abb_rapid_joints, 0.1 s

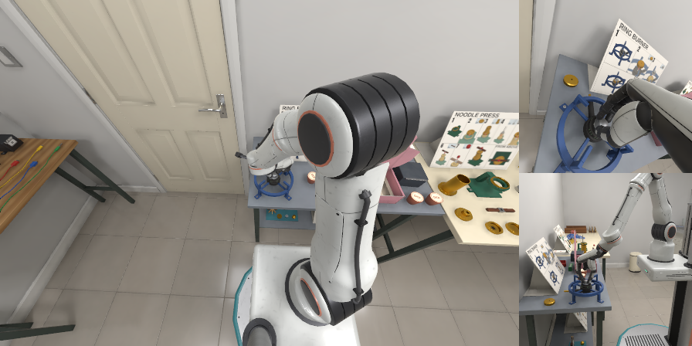R joints -27 17 132 -90 39 118, 539 117 102, 4 -3 -100, 86 -51 5, 15, tips 23 45 177, 34 78 178, 9 85 178, -14 61 80, -31 59 72. Torso joints 573. Base. Camera 14 161 829, 58 3 -81, 5 -100 0
MoveAbsJ [-26.7,17.0,132.4,-90.0,38.7,118.0], vmax, fine, tool0;
g_MoveTo 14.6;
Set_thumb [23.0,45.4,176.9];
Set_index [34.4,78.0,178.0];
Set_middle [8.6,84.5,178.3];
Set_ring [-14.0,61.0,79.5];
Set_little [-31.1,59.2,72.1];
Set_torso [572.7];
Set_base [0.0,0.0,0.0];

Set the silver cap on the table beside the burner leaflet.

MoveAbsJ [-24.4,14.6,135.5,-98.4,32.3,120.5], vmax, fine, tool0;
g_MoveTo 0.2;
Set_thumb [24.1,73.0,166.9];
Set_index [30.9,65.3,172.7];
Set_middle [8.0,70.6,172.0];
Set_ring [-14.4,60.7,79.7];
Set_little [-30.4,58.9,72.8];
